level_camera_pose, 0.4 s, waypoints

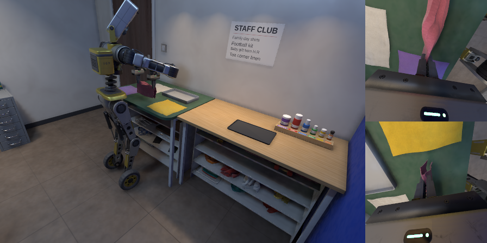R -225 515 1593, 1 100 2, -64 2 -77, 4. L -388 515 1727, 1 100 1, -64 2 -77, 3. Base. Camera 1451, 3 47 88, 100 -6 0
R444629648501600502436502423004 L403629682501600501436502423003 B500500500

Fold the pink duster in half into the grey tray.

R459623654509599510437513424005 L419623687508599510437513424005
